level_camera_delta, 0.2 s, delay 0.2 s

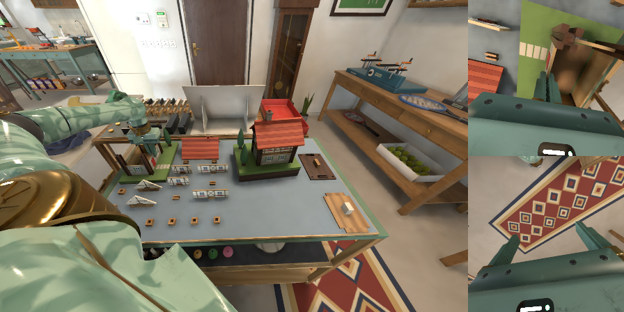R 476 293 -274, 1 100 0, 35 0 94, 110. L -357 454 520, 0 100 1, -100 0 -6, 3. Base. Head 39 42. Camera 537, 0 67 74, 100 0 0

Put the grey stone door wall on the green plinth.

R500500500 L499507500500500500497 B500500500
